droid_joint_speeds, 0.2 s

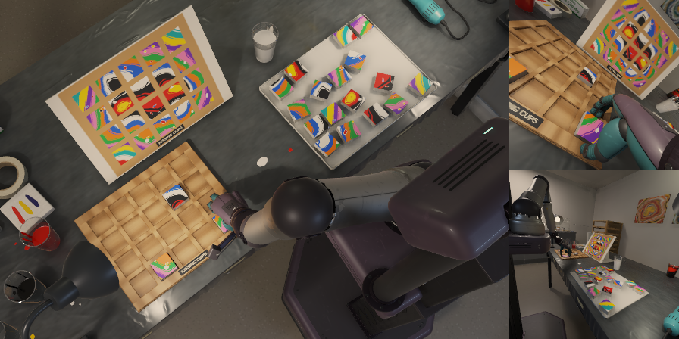R joints -80 53 -12 118 74 -24 -11, 295 343 29, 0 0 -100, 99 14 0, 59, tips 14 9 124, 24 83 125, 7 84 125, -10 42 59, -22 40 54. Torso joints 709. Base. Camera -64 463 1448, 29 -17 -94, -51 -86 0

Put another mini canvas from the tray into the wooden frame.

[0.00, 0.00, 0.00, 0.00, 0.00, 0.00, 0.00, 0.38, 0.005, 0.000, 0.000, 0.000, 0.000, 0.000, 0.000, 0.005, -0.001, 0.000, 0.004, 0.008, 0.000, 0.000, 0.000, 0.000, 0.000, 0.000, 0.00]
